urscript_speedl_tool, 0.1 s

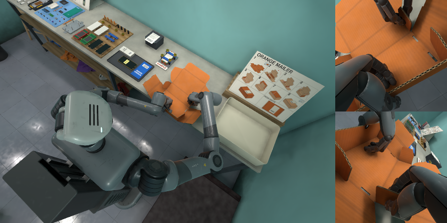R 261 925 523, 9 99 10, -77 0 63, 0, tips 17 41 121, 24 55 124, 6 56 124, -13 56 121. L 78 954 490, -9 99 -14, -57 -17 -80, 24, tips 17 -26 123, 25 -64 123, 6 -68 123, -14 -65 121. Base. Camera 1775, 9 89 44, 100 -10 0

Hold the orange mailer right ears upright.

speedl(in_tool([0.028, -0.007, -0.014, 0.00, -0.59, 0.02]), a=5) # right
rq_move(255) # right
set_thumb([0.000, 0.000, 0.000]) # right
set_index([0.000, 0.000, 0.000]) # right
set_middle([0.000, 0.000, 0.000]) # right
set_ring([0.000, 0.000, 0.000]) # right
speedl(in_tool([0.000, 0.000, 0.000, 0.00, 0.00, 0.00]), a=5) # left
rq_move(180) # left
set_thumb([0.000, 0.000, 0.000]) # left
set_index([0.000, 0.000, 0.000]) # left
set_middle([0.000, 0.000, 0.000]) # left
set_ring([0.000, 0.000, 0.000]) # left
set_base([0.000, 0.000, 0.00])
